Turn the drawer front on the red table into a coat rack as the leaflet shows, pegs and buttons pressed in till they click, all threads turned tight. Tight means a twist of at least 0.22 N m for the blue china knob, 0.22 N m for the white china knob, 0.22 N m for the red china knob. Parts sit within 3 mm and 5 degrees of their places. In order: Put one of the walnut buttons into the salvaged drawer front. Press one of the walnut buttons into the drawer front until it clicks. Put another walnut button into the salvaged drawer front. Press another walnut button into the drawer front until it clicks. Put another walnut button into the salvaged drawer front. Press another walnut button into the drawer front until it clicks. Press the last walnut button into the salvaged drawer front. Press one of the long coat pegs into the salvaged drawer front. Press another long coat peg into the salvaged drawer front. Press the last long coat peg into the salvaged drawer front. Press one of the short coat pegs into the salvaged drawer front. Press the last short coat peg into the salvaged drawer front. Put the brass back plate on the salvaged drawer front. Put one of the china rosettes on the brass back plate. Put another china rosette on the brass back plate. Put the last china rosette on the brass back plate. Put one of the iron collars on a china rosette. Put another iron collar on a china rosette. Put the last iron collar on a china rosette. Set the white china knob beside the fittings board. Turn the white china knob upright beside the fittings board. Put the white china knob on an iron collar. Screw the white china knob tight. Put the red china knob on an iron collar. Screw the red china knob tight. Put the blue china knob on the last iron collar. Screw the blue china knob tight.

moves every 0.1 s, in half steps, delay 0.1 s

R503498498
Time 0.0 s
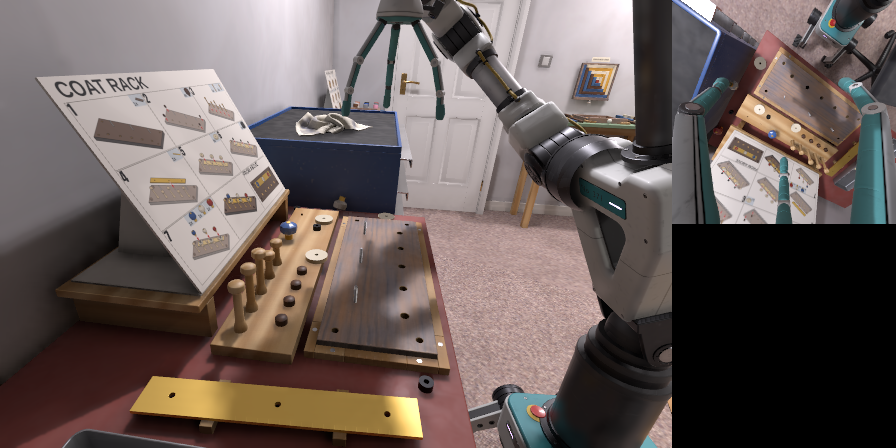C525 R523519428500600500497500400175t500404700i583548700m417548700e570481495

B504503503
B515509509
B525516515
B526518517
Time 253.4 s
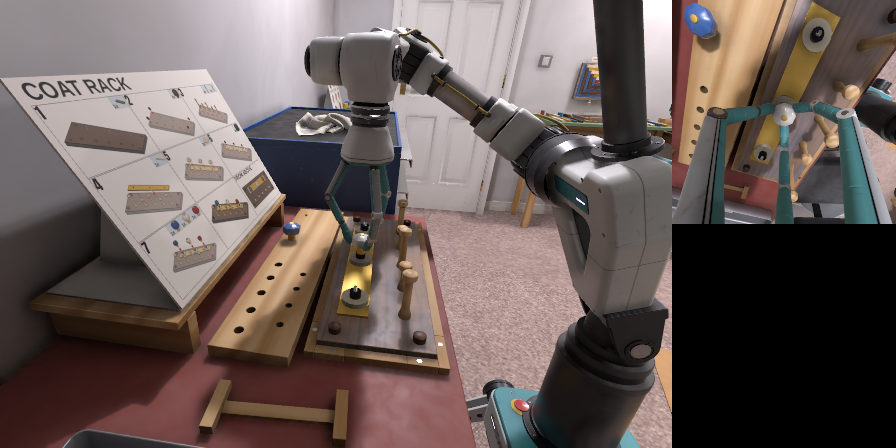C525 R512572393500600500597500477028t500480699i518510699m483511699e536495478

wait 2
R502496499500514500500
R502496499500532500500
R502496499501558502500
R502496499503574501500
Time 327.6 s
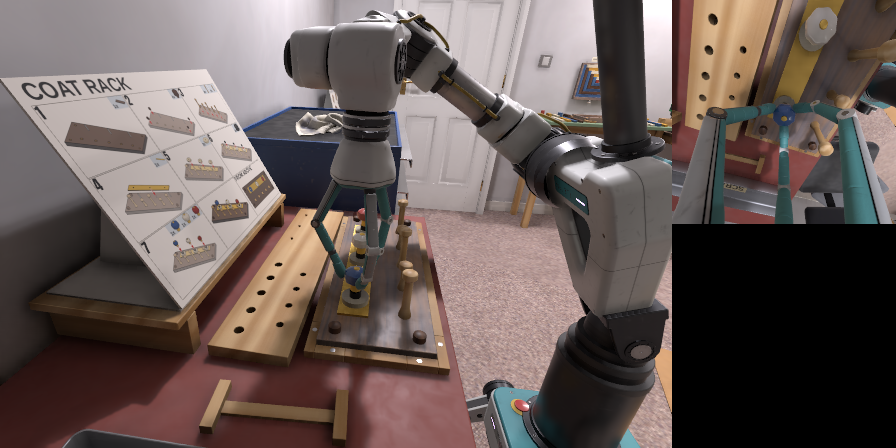C525 R508571363500600499589500454029t500480698i518511699m482510699e533487449

R502498499502634499500e529460482
R503498501501628497500
R503496501500588500500
R503496501500544500500
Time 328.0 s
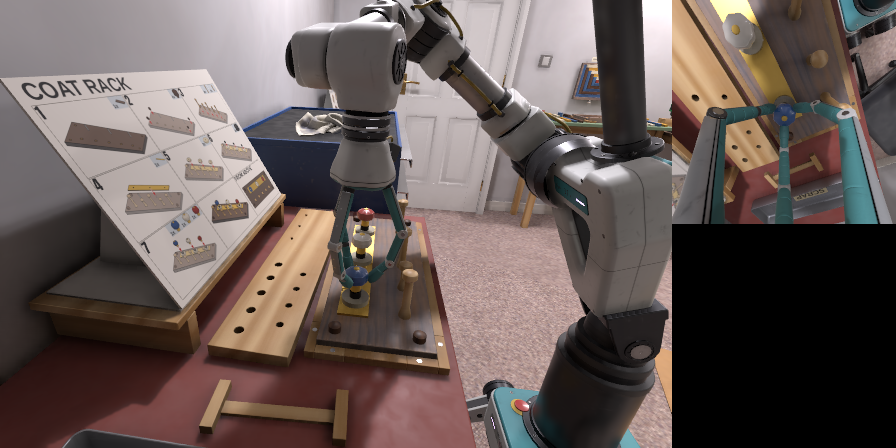C525 R508571363500600500529500404029t500480698i518511699m482511699e538480447

hold
hold
R502496499500500500500
Rt500512497i483488494m517489494
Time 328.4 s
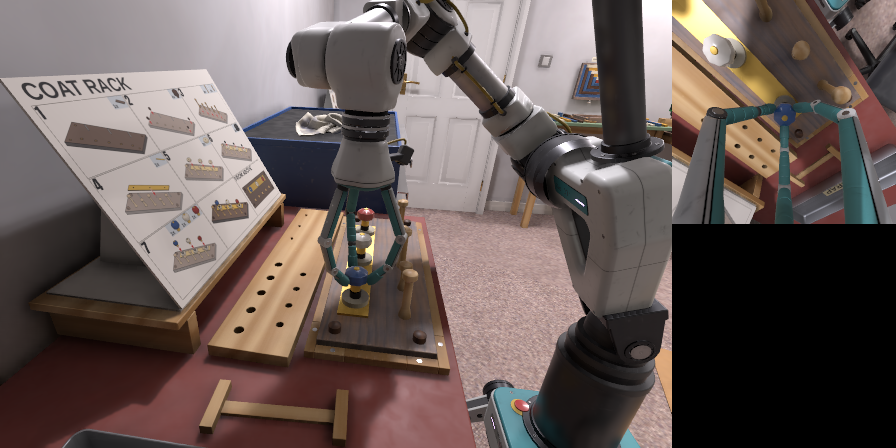C525 R508571363500600499518499402029t500480698i519511699m483511699e539480446

R502498499500498500500t500504499i494496498m506496498
R503498501500496500500t500499500i500501500m499500500
R503498501500494500500t500499500i501501500m499501500
R503498498500486500500t500498500i501500500m499501500
R503498498501450502500t500498500i502500500m499501500
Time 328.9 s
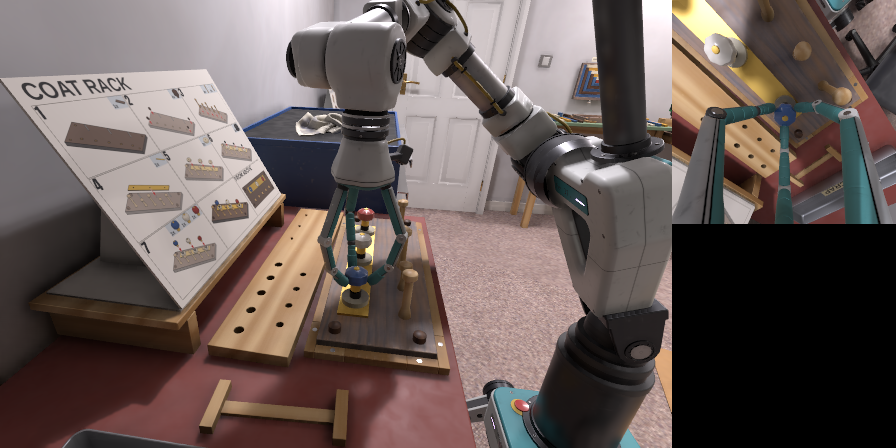C525 R508571364500600499520499402033t500478699i520513699m480513699e539480447

R503498498501408502500t500497500i502501500m498501500
R502498499501380502500
R501498497502368499500i501501500m498501500e468544512
R501498497503366501500t500499500i501500500
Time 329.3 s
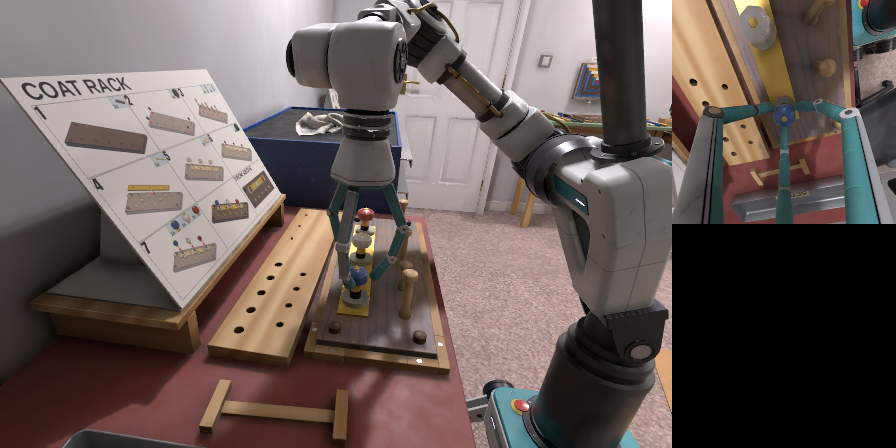C525 R508571364500600499576499435039t500475699i522514700m478514700e534486449

R501498497501366502500t500498501m498500500
R501500497501366502500
R502500499500368500500
R503498498501366502500
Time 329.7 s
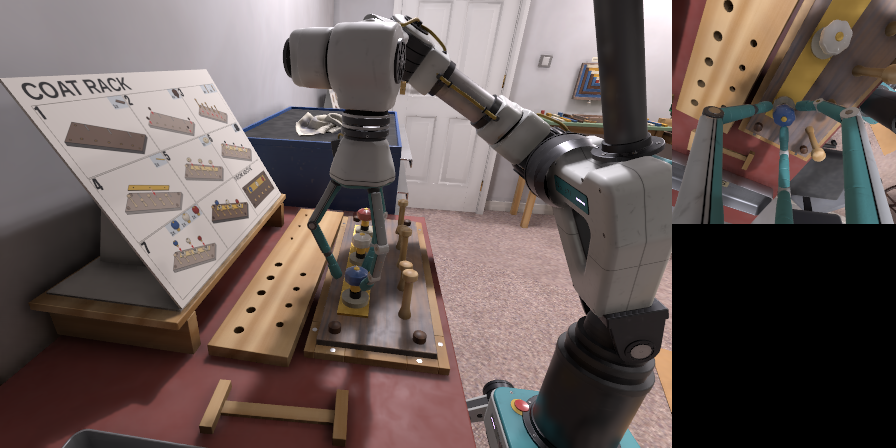C525 R508571363500600499599500512041t500473700i523514700m476514700e529494451

R503498498501366502500e479538503
R501498497501366502500
R501498497500366500500
R502498499500366500500
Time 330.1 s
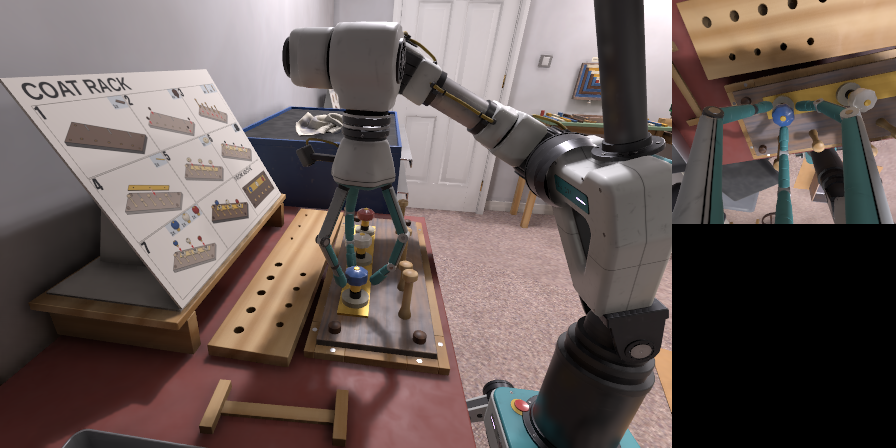C525 R508571363500600499559500581041t500473700i523514700m476514700e526500451

R502500499500366500500e484534500
R503498498501368502500
R502498496501368502500
R502498496501366502500
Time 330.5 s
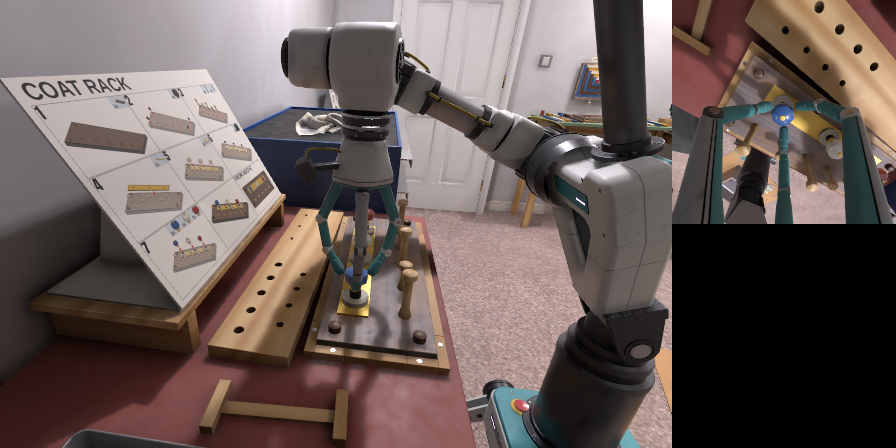C525 R508571364500600500491500600041t500473700i523514700m476514700e524504451

R501498497500366500500
R502498499500366500500
R502498499500366500500e490528499
R502500499501366502500
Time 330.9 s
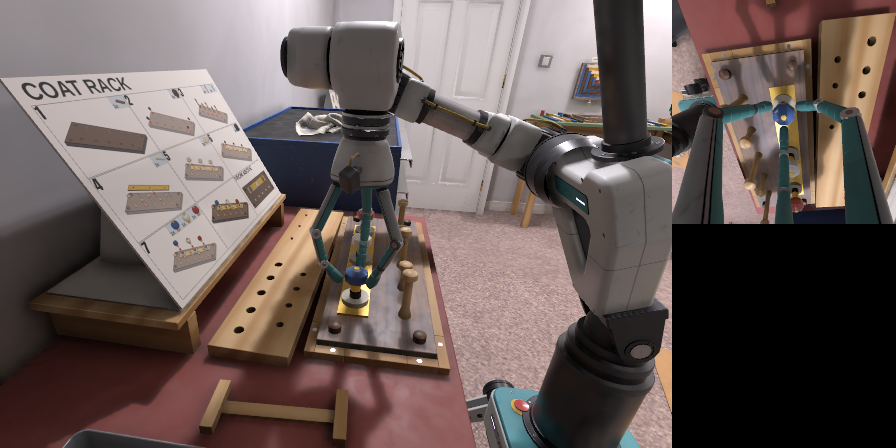C525 R508571363500600499415501552041t500473700i523514700m476514700e521511451

R503498498501366502500
R503498498501366502500
R501498497500374500500t500503500i498498500m503499500
R501498497500414500500t500505500i496497500m505497500
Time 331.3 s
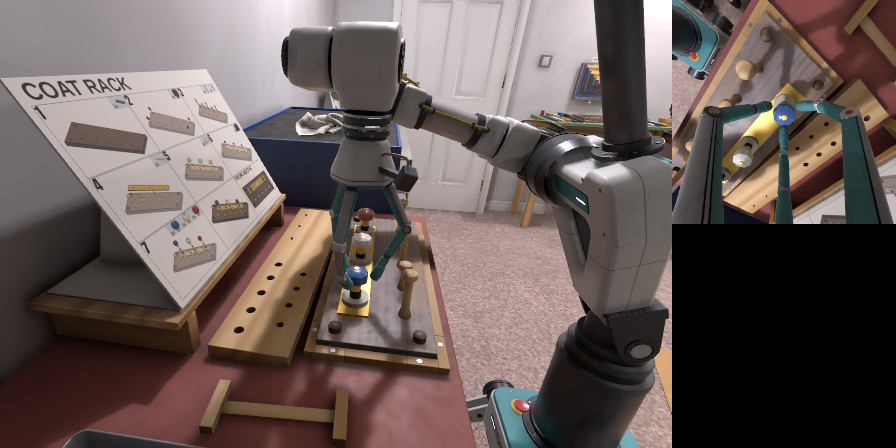C525 R508571364500600499404500473040t500474700i523513700m477514700e520515450

Rt500505500i496497500
R502498499501492502500t500505500i495498500m504497500
R502498499501510502500t500501500i499500500m504497500
R502498499500550500500m505497500e503488501
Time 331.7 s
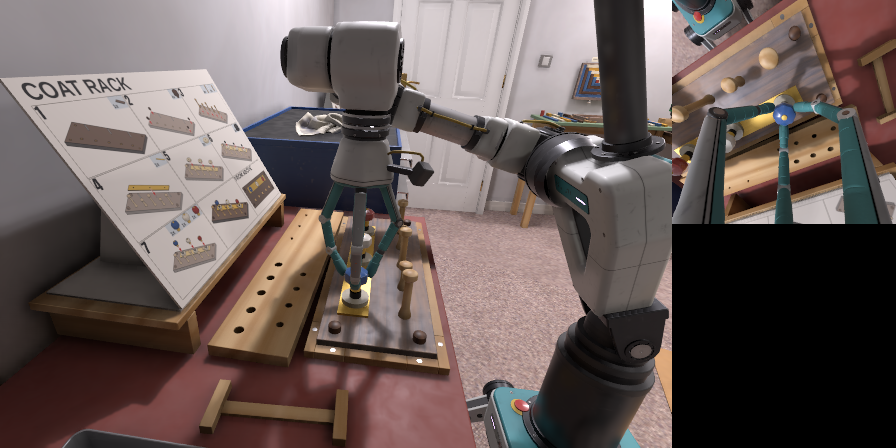C525 R508571363500600499409499458032t500478700i520512700m482511700e519516450

R502500499500592500500t500506498i493496498m506497498
R503498498499622498500t500513496i484491495m512492495
R502498496500632500500t500515495i481490493m514490494
R501498497499634498500t500514496m514489494
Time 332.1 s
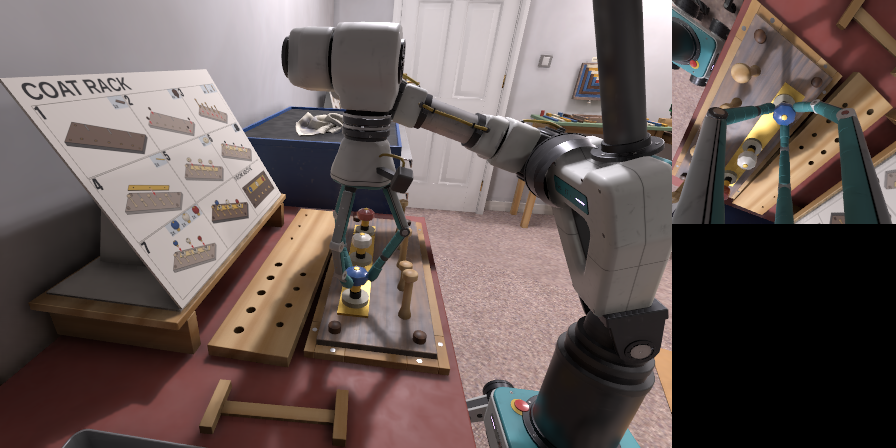C525 R508571364500600499402500521029t500479699i519511700m484511699e520513451

R501498497500634500500e508476502
R502498499500634500500
R502498499500634500500t500515496i483490494m516490494
R502498499500634500500t500514496i484490494m514490494e512472504
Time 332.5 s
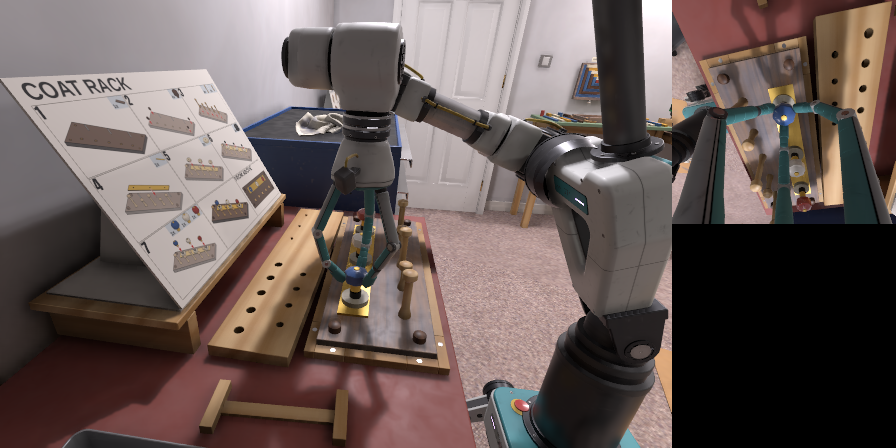C525 R508571363500600500449500586029t500479699i518511699m483510699e522508451

R500498500500634500500
R499498498500634500500t500515496i483490494m515490494
R500498500500634500500t500517495i481488493m518489493
R500498500500634500500t500518494i479487492m521487492
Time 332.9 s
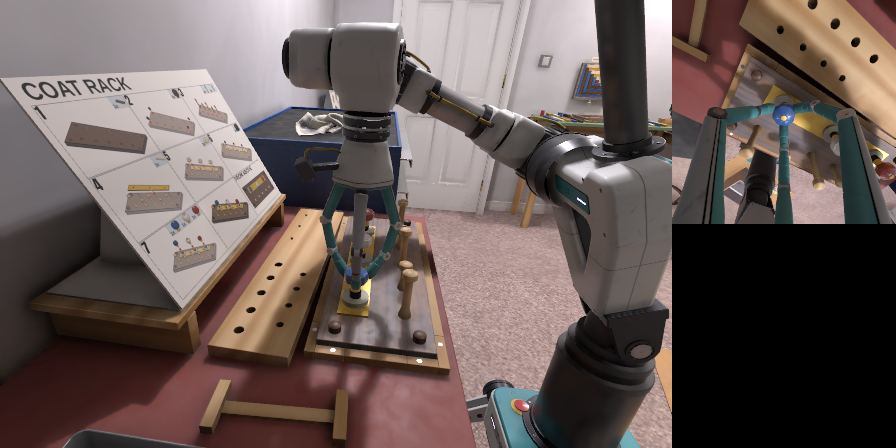C525 R508571363500600500519500598029t500479699i518511699m482510699e524504451

R500498500500634500500t500519494i479486492m522486491e515466498
R500498500500634500500
R500496500500634500500
R500498500500634500500
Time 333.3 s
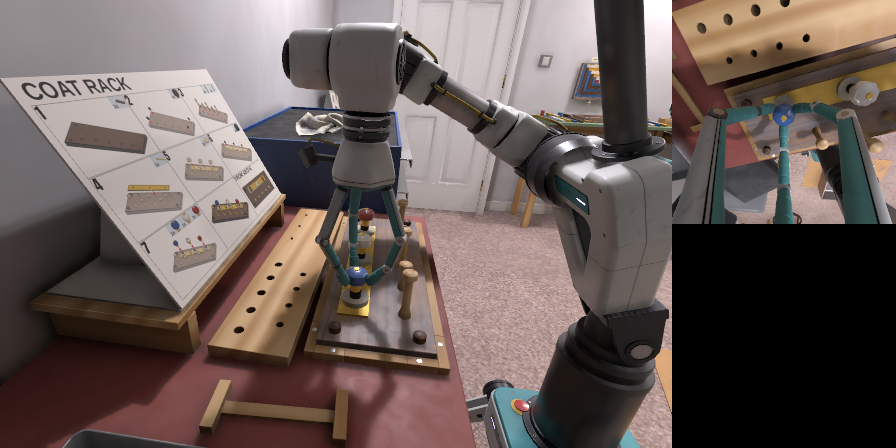C525 R508571363500600500585500553028t500479699i517511699m482510699e527498451

R500498500500634500500
R501498502500634500500e524460493
R501498502500634500500
R501498502500634500500i479484491
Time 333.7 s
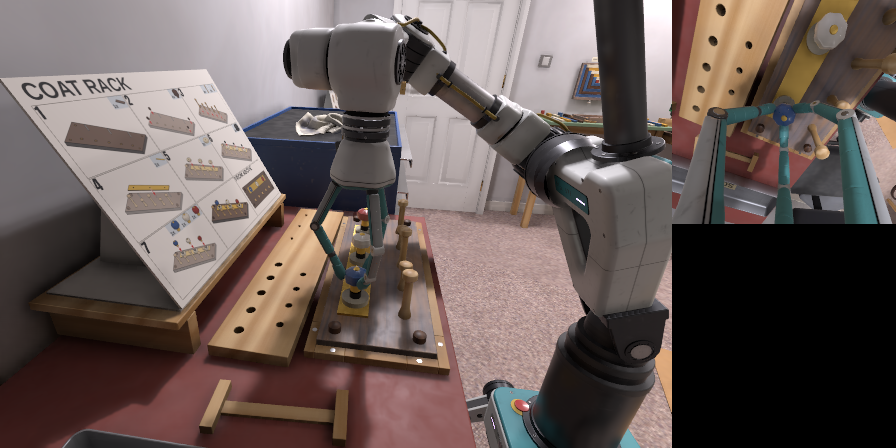C525 R508571363500600499593500464028t500480699i517511699m482510699e532489450

R501498502500634500500
R503498501500634500500
R503498501502628499500
R503496501501588497500
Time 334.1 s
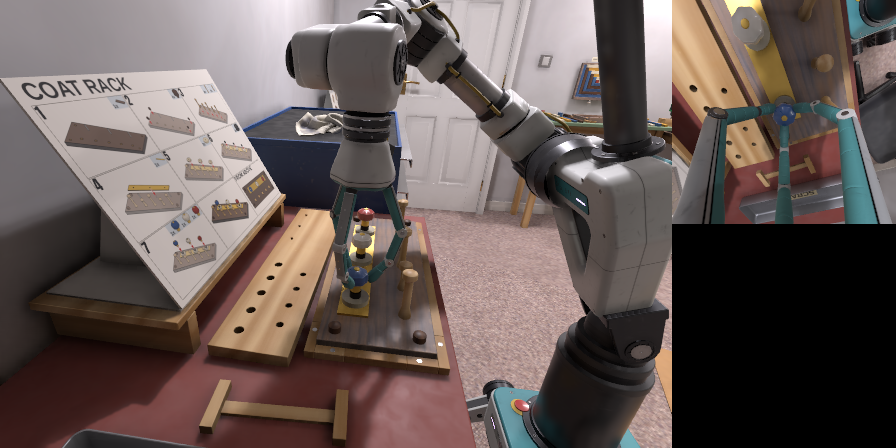C525 R508571363499600500537500407028t500480699i518511699m483511699e537482447

R503498501500544500500
R503498501500514500500
hold
hold
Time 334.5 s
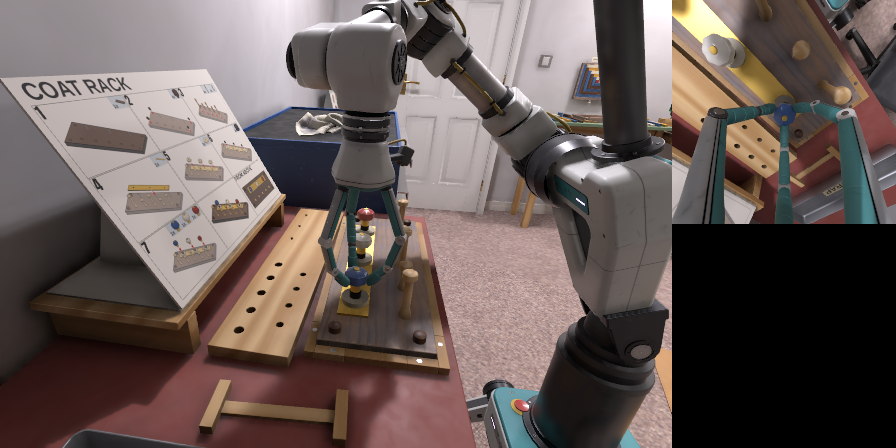C525 R508571363500600500518500402028t500480699i518511699m483511699e538481447

R503498501500496500500t500513496i484488494m516488494
R503496501500494500500t500504499i494496498m506496498
R503498501500494500500t500499500i501500500m499500500
R503498501500486500500t500499500i501500500m499501500
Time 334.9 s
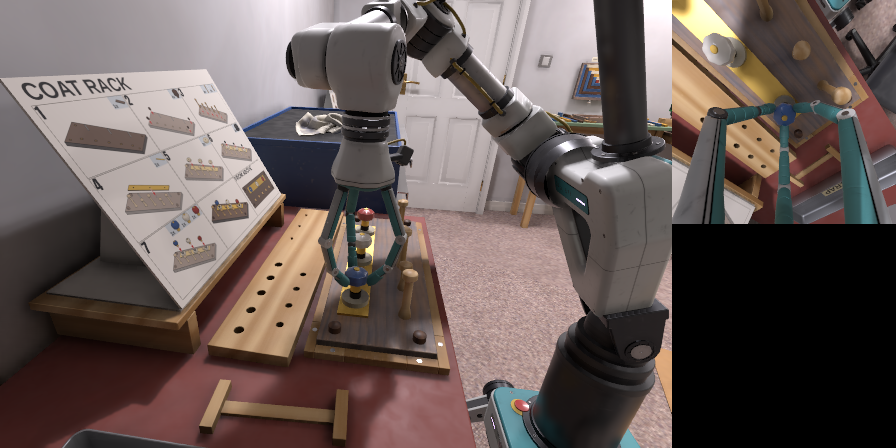C525 R508571363500600499520499402031t500479699i519512700m482511700e538481447

R502498499500450500500t500498500i502500500m499501500
R502498499500408500500t500498500i502500500m499501500e475532506
R501498497501378502500t500496500i504501500m496502500
R503498498501368502500t500496500i503501500
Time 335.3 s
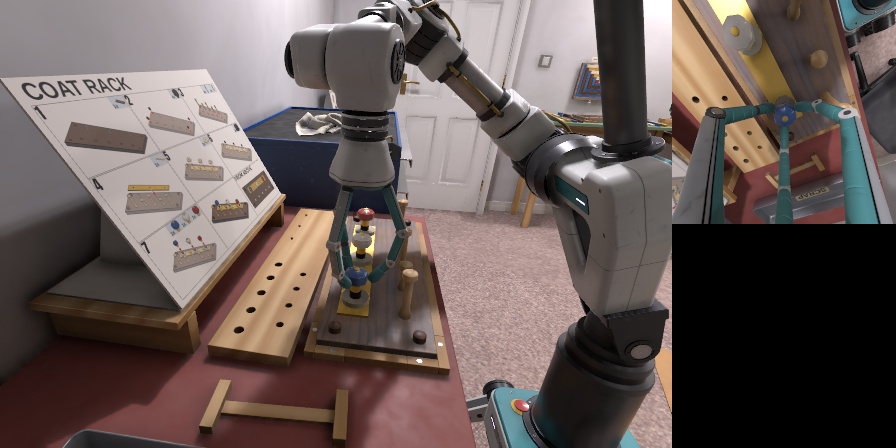C525 R508571364500600499561499421037t500476699i522513700m479513700e535485449

R503498498501366502500
R502498499501366502500
R501498497501366502500e474542504
R502498496501366502500
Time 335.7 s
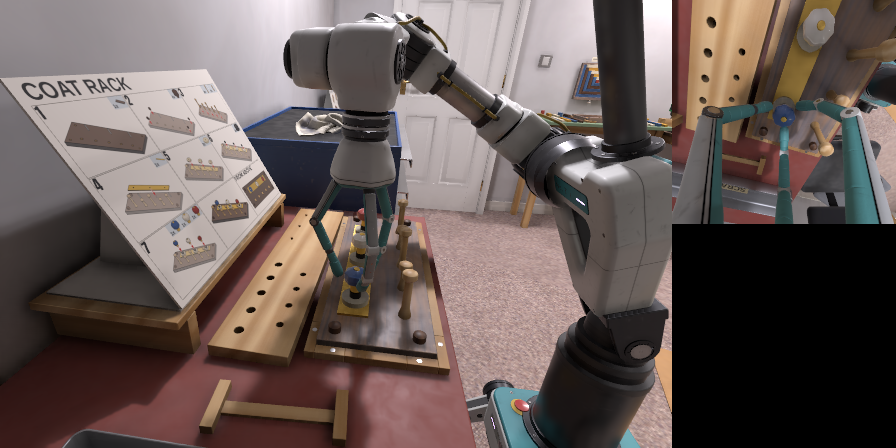C525 R508571364500600499600500492042t500473699i524514700m476514700e530493451

R502498496501366502500
R502500499501366502500
R502500499500366500500
R502498499500366500500e483534503
